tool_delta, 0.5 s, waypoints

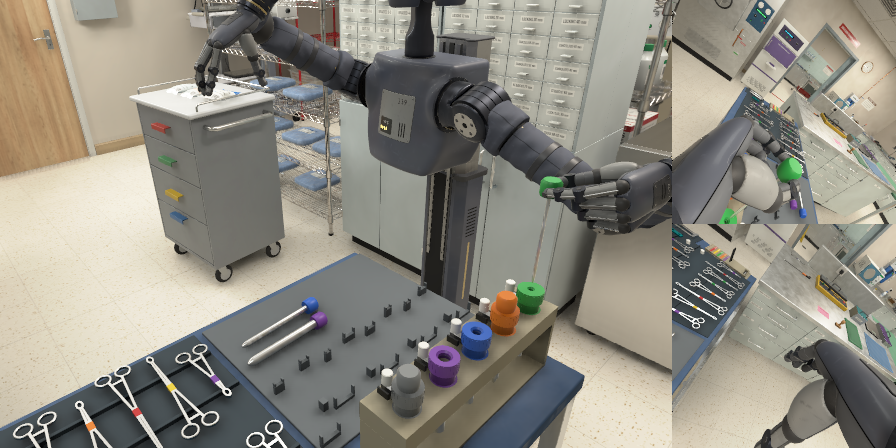R -203 196 976, 0 100 0, -83 0 -56, 96, tips 15 -12 123, 21 106 124, 4 106 125, -13 107 122, -28 104 102. L 287 270 603, -86 21 46, 47 0 88, 12, tips 15 -27 124, 16 -64 125, 6 -45 63, -10 -43 56, -22 -42 51. Base. Camera 590, -1 46 89, 100 3 0

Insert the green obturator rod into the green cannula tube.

R500500500 L428499516500502500488t501485496i501514496m500500500r500500500l501501501 B500500500
